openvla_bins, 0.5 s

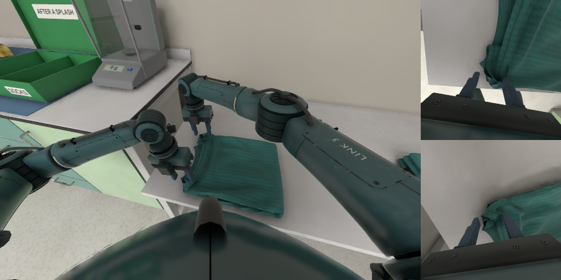R -34 -32 605, 16 72 68, 96 6 -28, 50. L -89 118 457, 20 71 67, 95 1 -30, 50. Base. Head 0 46. Camera 464, 0 -70 -72

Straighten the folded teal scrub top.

114 119 123 131 117 139 116 114 119 123 135 110 145 115 128 128 128 128 128
